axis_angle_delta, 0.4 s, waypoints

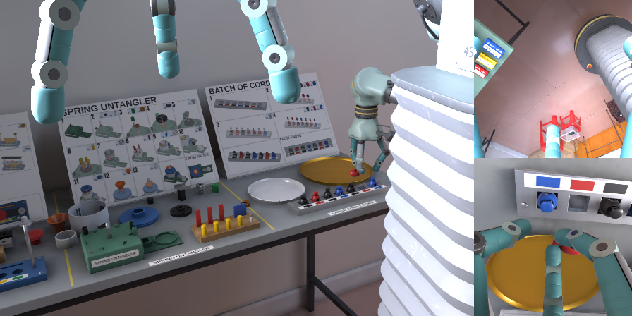R 28 -570 61, 1 1 -100, 99 -15 1, 24, tips 0 -34 146, 9 6 148, -13 8 150. L 538 261 497, 0 0 -100, 0 -100 0, 142, tips 0 82 147, 71 -41 147, -71 -41 147. Base. Camera 536 581 553, -12 -93 -34, -99 15 -5

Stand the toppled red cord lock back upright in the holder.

right position: 0.8 -6.7 -1.2; rotation: -0.64 0.60 0.48 0.6; gripper: 2.0; thumb: 0.0 0.0 0.0; index: -0.3 -0.1 -0.1; middle: 0.3 -0.1 -0.2
left position: 0.0 -0.1 0.0
base: 0.0 0.0 0.0
